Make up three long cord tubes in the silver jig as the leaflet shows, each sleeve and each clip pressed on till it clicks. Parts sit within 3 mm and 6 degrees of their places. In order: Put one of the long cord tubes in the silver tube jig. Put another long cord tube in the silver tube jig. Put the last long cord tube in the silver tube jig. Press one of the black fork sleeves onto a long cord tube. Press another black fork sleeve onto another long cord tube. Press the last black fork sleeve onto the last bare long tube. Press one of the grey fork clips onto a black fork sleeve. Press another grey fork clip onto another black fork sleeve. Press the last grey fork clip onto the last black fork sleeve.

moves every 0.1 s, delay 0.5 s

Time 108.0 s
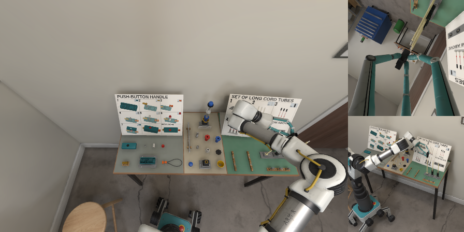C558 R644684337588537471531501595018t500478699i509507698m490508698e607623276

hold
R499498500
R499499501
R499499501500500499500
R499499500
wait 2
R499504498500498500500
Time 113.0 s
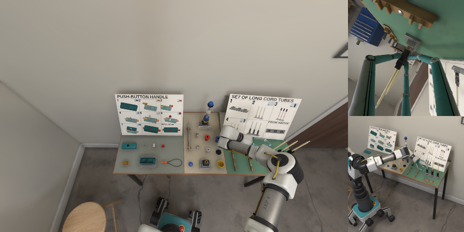C558 R644738336590534473528500596018t500478699i509507698m490507698e602655288

Rt500499500i501500500m499500500
R498501499t500499500i501500500m498500500
Rt500498500i502501500m498500500
Rt500498500i503501500m497501500
R499498500t500495500i507504501m493503501
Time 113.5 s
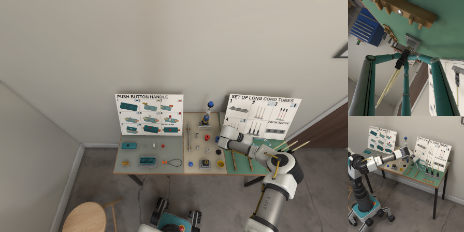C558 R644739336590534473528500596018t500478699i509507698m490508698e602656288

Rt500494500i512506501m489505501
Rt500496500i510505501
Rt500500501i507503501m494503500
Rt500503500
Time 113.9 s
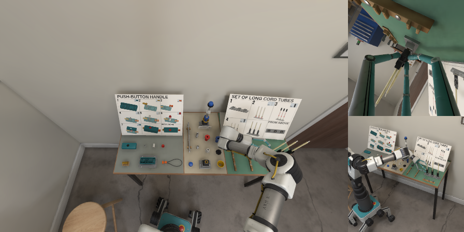C558 R644740336590534473528500596023t500475699i511508698m488509698e602657288

hold
hold
R487495500
R476491500t500502500i498499500m501499500e493494504
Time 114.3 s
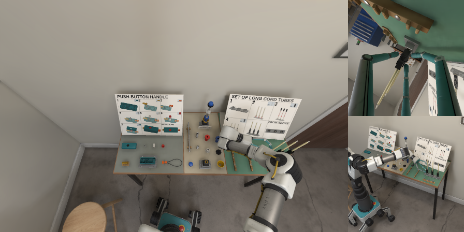C558 R644740336590534473528500596042t500469699i521513699m478513699e602657288

R468488497502498503500t500504500i496498500m503498500e498487501
R468487492504496507500t500504500i496498500e508480493
R477488484508494512500t500504500i496497500m503498500e525474478
R487490478510492516500t500504500i496497500m503498500
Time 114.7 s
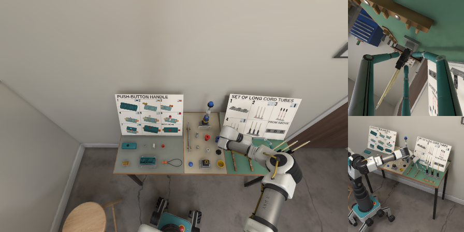C558 R643740337590534473528500596043t500472699i524514699m476515699e602656288

R495491474512491518500t500504500i497498500m503498500
R500493473512490519500m503498500
R503494473512490520500t500503499i495497499m504497499e553492432
R505495474512490520500t500500501i500500501m501499500e554506422
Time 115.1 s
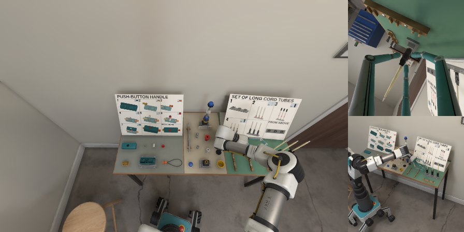C558 R635737335589538477525499597036t500476699i520512699m479513699e602653288

R508496474512490520500t500502500i497498499m503498499e553521412
R511496475513490519500t500499501i502501501m499501501e546529408
R513497475513490519500i502501500e538532403
R515497476513490519500m499501501e528526404
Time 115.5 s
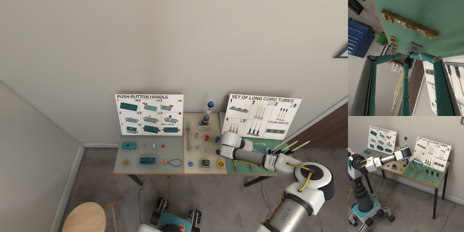C558 R633736328580559494515490598025t500481699i516509699m483510699e619643269

R517497476513490519500e519521403
R518497477513489519500e510515407
R518498478513489519500e503514411
R517499479513489519500
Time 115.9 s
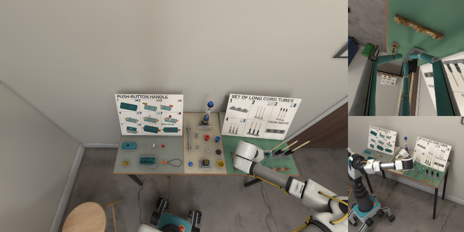C558 R634737322567574509509481598024t500481699i515509699m484509699e632647249

R517499480513489519500
R516499481513489519500
R516499482513490520500
R515499484513490519500
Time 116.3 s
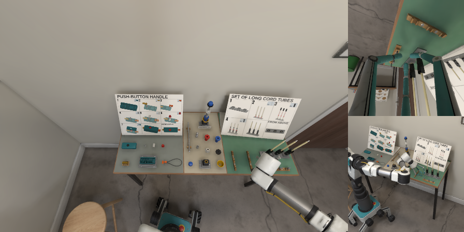C558 R639738316545585528503467594026t500480700i517510699m483510699e639656213

R513499486512491517500
R510498489510493514500
R506498493507495509500
hold
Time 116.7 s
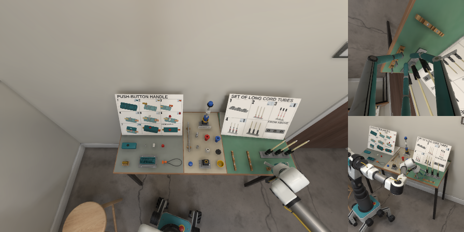C558 R643739311522587544500455589026t500480700i517510699m483510699e636659189

R499498499502499502500
hold
hold
hold
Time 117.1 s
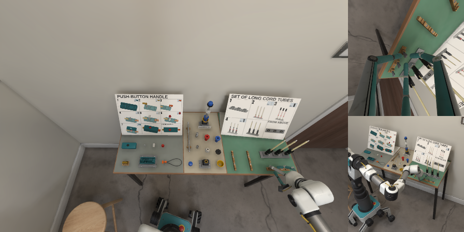C558 R645739309504584554501446584026t500480700i517510699m483510699e633661180

R499505502500499500500
R500511504
R500514505500499499500
R499513505500499499500
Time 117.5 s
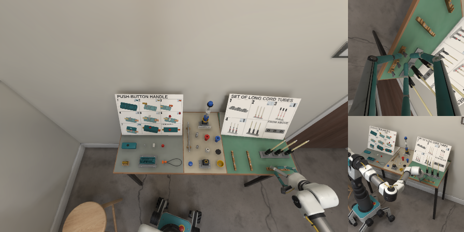C558 R645738308501583556502444583026t500480700i517510699m483510699e632661178

R498511505
R499509505
hold
hold
hold
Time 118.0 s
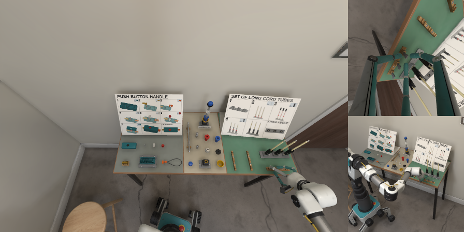C558 R646741309501583556501444583026t500480700i517510699m483510699e633661179

Rt500504500i498499500m502499500
Rt500506500i496498500m504497500
Rt500506500i496498500m504497500
Rt500506500i496498500m504497500
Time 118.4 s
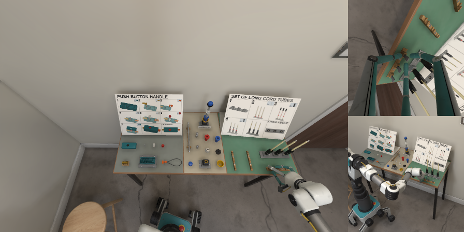C558 R646745311501583556500444583026t500480700i517510699m483510699e634661182

Rt500506500i496498500m504498500
Rt500506500i499500500m501500500
Rt500506500
Rt500501499i498499499m502499499
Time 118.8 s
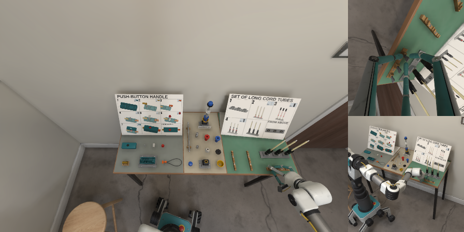C558 R646745311501583556500444583018t500485700i514508699m486508699e634661182

Rt500504498i492496497m508496497
Rt500507497i488493496m513493496
Rm512494496
Rt500505498
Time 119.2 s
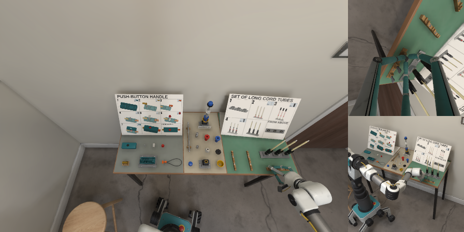C558 R646745311501583556500444583011t500492700i512507700m488506700e634661182

Ri488495496
Ri488496496m511496496
hold
hold
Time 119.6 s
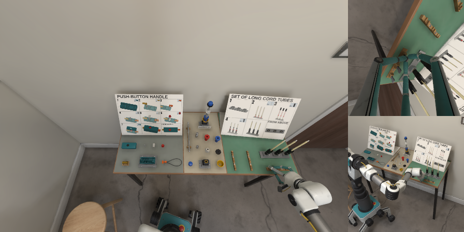C558 R646745311501583556500444583006t500496699i512506699m489505699e634661182

R499493499
R499486500
R498481501
R498477505499500500500
R497472514497500500500
R496466525494500500500m512497496
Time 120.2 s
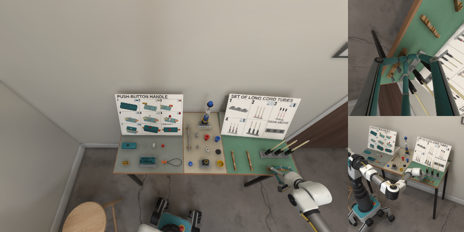C558 R646745311501583556500444583006t500497698i511505699m489505699e634661182

R495459535492500500500
R494455540491500500500
R495458538492500500500e510481551
R495466533493501500500t500504499i488497496e507482545
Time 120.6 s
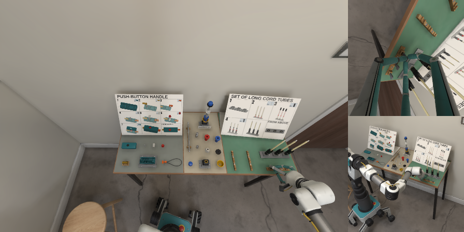C558 R646741312501583556500444583006t500497698i511505699m489505699e634660181

R496478526495501500500e504484536
R497490520
hold
R499498506
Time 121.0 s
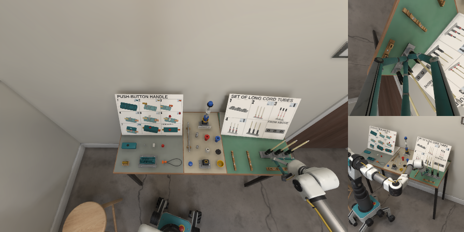C558 R645729321500587550500450587006t500497698i511505699m489505699e637657193

hold
hold
Rt500503499
Rm513497496
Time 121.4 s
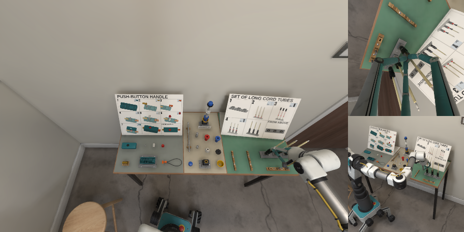C558 R644722330500590544501456590006t500497698i511506699m489505699e639652205

hold
R498500500501499499500
R498501502502499498500i487497496
R498502501
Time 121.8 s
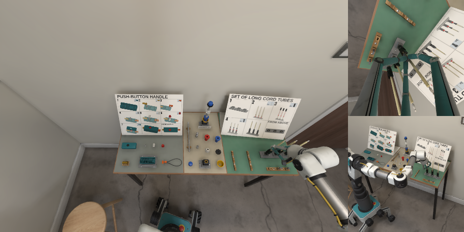C558 R644722331501590544501456590006t500497698i511506699m489505699e639652207

R499503501
R499504500
R499506500
R499508499
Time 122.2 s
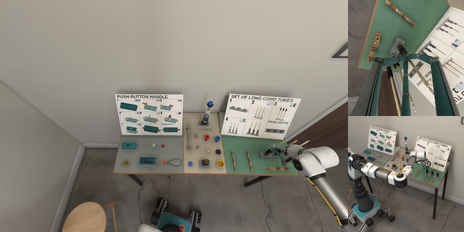C558 R644722332501590544500456590006t500497698i511506699m489505699e639652207

R499510499
R499510499
R499509500t500502499i490497497m510498497
R498506500t500501500i497499499m503499499
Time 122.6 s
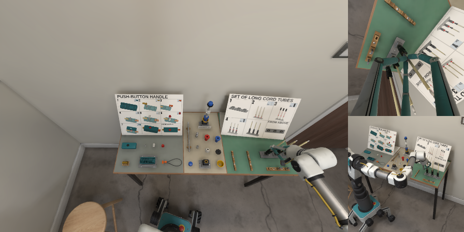C558 R644723332502589546500454589006t500497698i511506699m489505700e639652207

Rt500499500i501500500m499500500
Rt500499500i501501500m499501500
Rt500498500i501501500m499501500
Rt500497500i502501500m498501500
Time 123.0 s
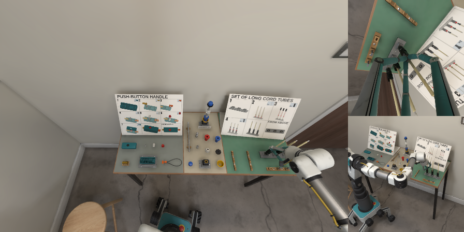C558 R644726332502589546500454589006t500497698i511506699m489505700e639653207

Rt500492500i504503500m496503500
Rt500491501
Rt500493501i501501500m500501500
Ri498499500
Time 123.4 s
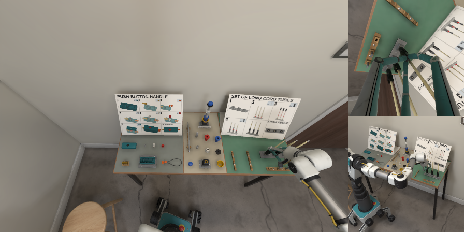C558 R644728332502589546500454589009t500496699i513507700m487506700e639653207

R499498499t500498500
R499493499501500500500
R499487498502500500500
R499485498505500501500
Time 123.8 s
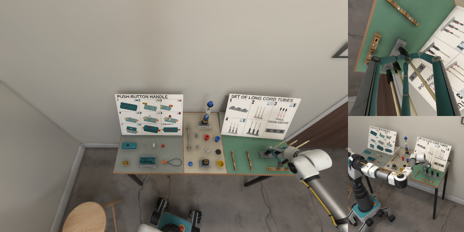C558 R644728332502589546500454589020t500488699i517509700m484509700e639653207

R499487497506500501500
R499491498506500501500
hold
hold
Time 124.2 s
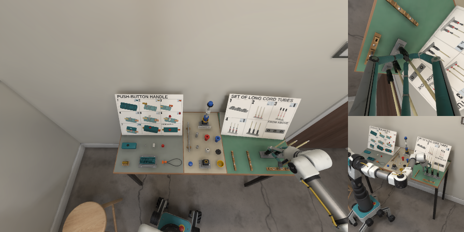C558 R644727332502589546500454589021t500484699i515508700m485508700e639653207

hold
hold
R499499499500501500500t500505500i495497500m505497500
R499500499
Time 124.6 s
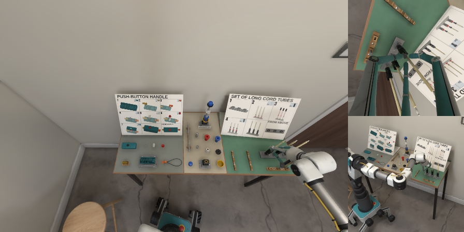C558 R644724332501586551500449586021t500484699i515508700m485508700e639654203

Rt500505500i495497500m505497500
R499500500t500505500i495497500m505497500
R499502500t500505500i495497500m505497500
R499504500t500505500i495497500m505497500
R499506499t500505500i496498500m504498500
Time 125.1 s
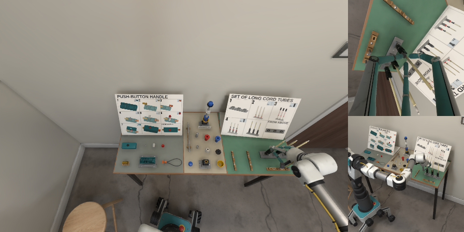C558 R644724332501585552500448585018t500485699i514508700m486508700e638654203

R499507499t500510496i487493494m513493494
R499508499t500505498i492495497m508495497
R499510499t500504498m508495497
R499513499
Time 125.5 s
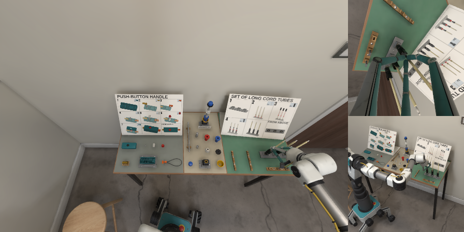C558 R644724332501586552501448586001t500493700i506503700m494503700e638654203

R499515499
hold
hold
R500507498
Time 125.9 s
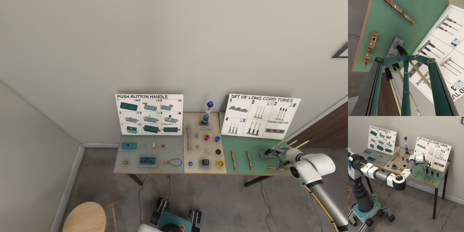C558 R645726333501585553501447585000t500496699i505504700m495504700e639655203

R500500498i493493498
R500493497t500498500i498495499m504496498
R499486496t500490501i506500500m495501499
R498481493t500486501i511504500m490505499
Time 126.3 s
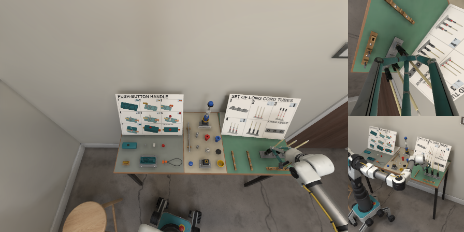C557 R645726334501584553501447584000t500496699i505506700m494505701e640655204

R497478491t500488500i511506500m489506500
R498483492t500494500
R498490495
hold
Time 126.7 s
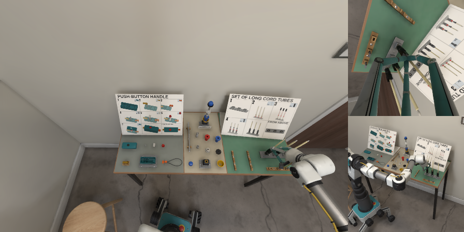C558 R645726333501585552501448585000t500495699i505505700m494504701e639655203

hold
hold
R503505492
R509513483501500500500
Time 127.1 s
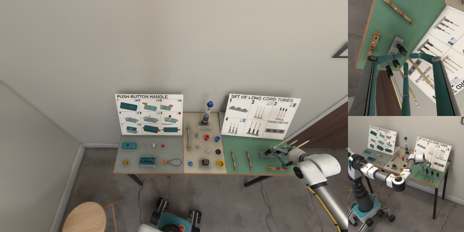C558 R644720330501585552501448585025t500481699i516509700m484509700e638655200

R516523471502500500500
R522529462503500500500
R525534457503501500500
R526535456503501500500
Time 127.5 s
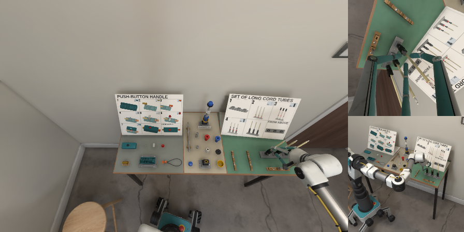C558 R644720330501586552501448586026t500480700i517510700m483509700e638654200

R522531461e489511468
R518524468502500500500e491509475
R511515479e494508485
hold
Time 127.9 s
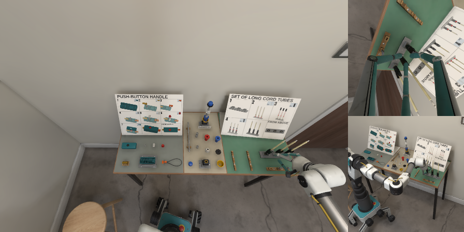C558 R650727321501584553501447584026t500480700i517510700m483509700e637657192

hold
hold
hold
hold
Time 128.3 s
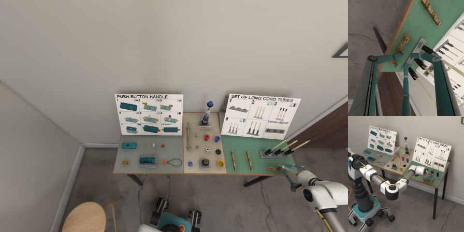C558 R657737309501583556502444583026t500480700i517510700m483509700e633661180

R498505503
R499511506501499499500
R499514507
R499513507501499499500
R499511505
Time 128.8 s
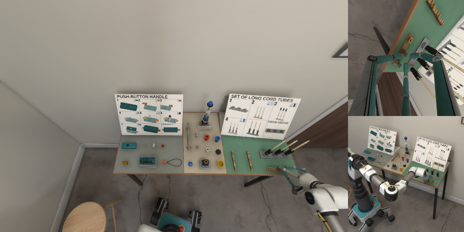C558 R658738308501583556502444583026t500480700i517510700m483509700e633661179

R498509505
R499506503
hold
hold
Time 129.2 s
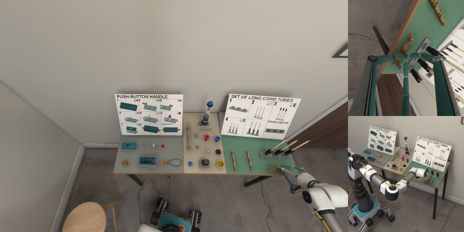C558 R658742310501582557501443582026t500480700i517510700m483509700e634661181

R498499500t500503500i497499500m503499500
Rt500505500i496498500m505497500
Rt500505500i496498500m505497500
Rt500505500i496497500m505497500
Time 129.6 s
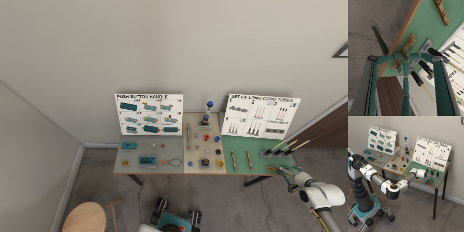C558 R658745311501582557500443582026t500480700i517510700m483509700e634661183

Rt500505500i496497500m505497500
Rt500505500i499500500m501500500
Rt500505500i500501499
Rt500505500
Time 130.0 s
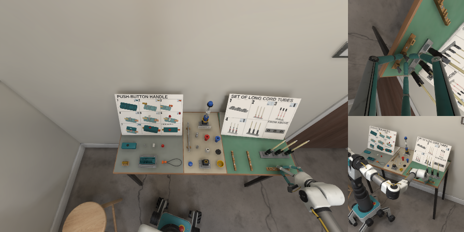C558 R658745311501582557500443582018t500484700i514508700m487508700e634661183

Rt500505500m501500499
Rt500502499i496498499m505497498
Rt500504497i491495497m510494496
Rt500506497i488493496m512493496
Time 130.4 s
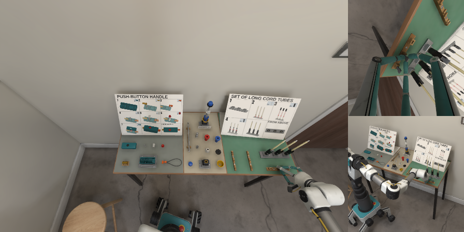C558 R658745311501582557500443582012t500491700i513507700m488506700e634661183

Ri489495496m511495496
hold
hold
R499492499m511496496
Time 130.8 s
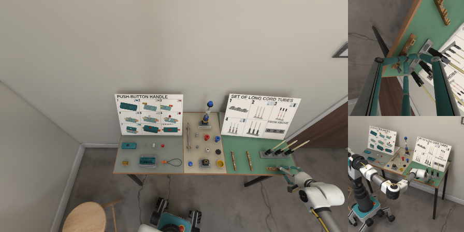C558 R658745311501582557500443582008t500495699i513507699m489505699e634661183

R499486500
R499481501
R498478504499500500500
R499473514496500500500
R500466525494501500500
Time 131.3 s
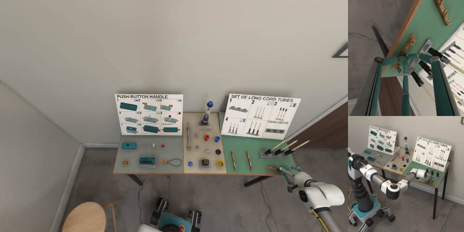C558 R658745311501582557500443582006t500496698i512506699m490504699e634661183

R501459535492501500500
R501454540491501500500
R500457538491501501500
R500465533492501501500t500504498i489496496m512497496e506481547
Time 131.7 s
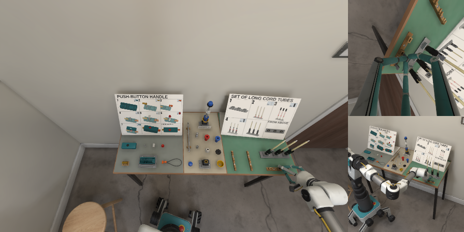C558 R658740311501582557500443582006t500497698i512506699m490504699e634660183

R499479526e503485536
R500489520e502488528
R499496512t500503499i488496496
hold
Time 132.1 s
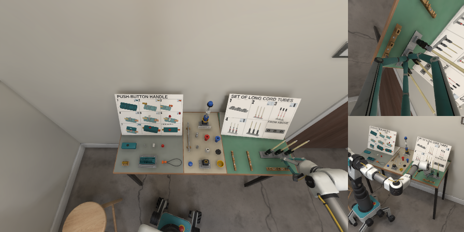C558 R659729320501586550501450586006t500497698i512506699m490504699e637657194

hold
R499498500
hold
hold
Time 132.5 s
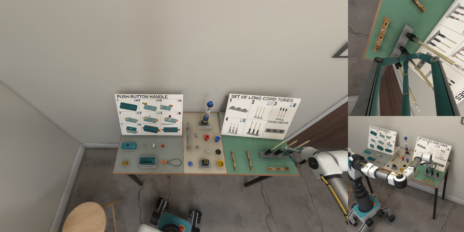C558 R659721329501590544502456590006t500497698i512506699m490505699e639651207

R499500500502501498500
R498502501504502497500
R498503501
R498504500i487496496
R498504500t500503500
